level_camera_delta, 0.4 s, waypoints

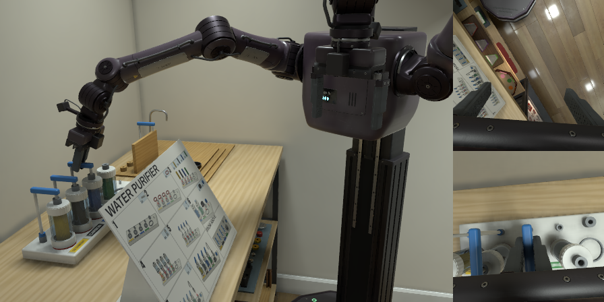R -421 404 1101, -37 93 8, 23 0 97, 13. L 208 185 735, 0 100 0, 68 0 -73, 110. Base. Camera 1363, -1 32 95, 100 2 0

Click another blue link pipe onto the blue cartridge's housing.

R500512500500500500487 L500500500 B500500500
